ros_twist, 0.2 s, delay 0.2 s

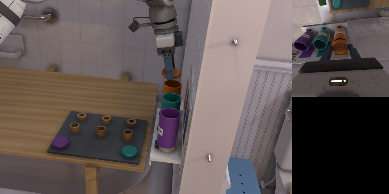R 655 -336 339, 5 -23 -97, 98 20 0, 54. Base. Camera -177 -507 735, 83 24 -50, 32 -95 7

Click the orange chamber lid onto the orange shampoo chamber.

twist: {linear: {x: 0.001, y: -0.008, z: -0.011}, angular: {x: 0.00, y: 0.00, z: 0.00}}
gripper: {position: 0.045}
cmd_vel: {linear: {x: 0.000, y: 0.000}, angular: {z: 0.00}}
